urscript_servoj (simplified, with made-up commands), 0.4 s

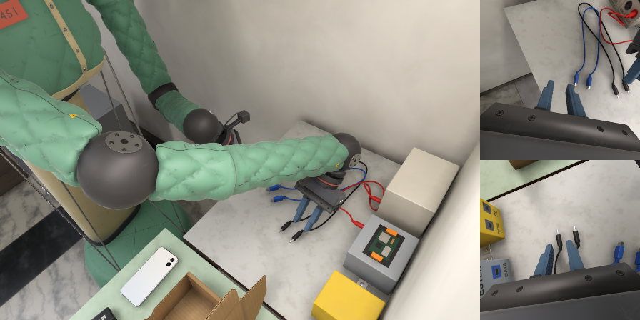R joints 75 -1 -111 60 81 -99 -9, 797 72 44, -16 -56 -82, -96 28 0, 26. L joints 2 9 -28 122 -26 -106 -117, 601 158 88, 41 41 -82, 71 -71 0, 24. Torso joints 838. Base. Camera 953 -365 810, -40 53 -75, 85 52 -9
right: servoj([1.3151, -0.0131, -1.9449, 1.0401, 1.4161, -1.7286, -0.1586])
right: rq_move(196)
left: servoj([0.0353, 0.1592, -0.4803, 2.1272, -0.4499, -1.8585, -2.0378])
left: rq_move(199)
set_torso([0.838])
set_base([0.000, 0.000, 0.0000])

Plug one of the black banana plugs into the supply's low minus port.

right: servoj([1.2914, 0.0116, -1.9509, 1.0469, 1.3950, -1.7047, -0.1587])
left: servoj([0.0347, 0.1598, -0.4793, 2.1277, -0.4489, -1.8578, -2.0379])
set_base([0.000, 0.000, 0.0002])
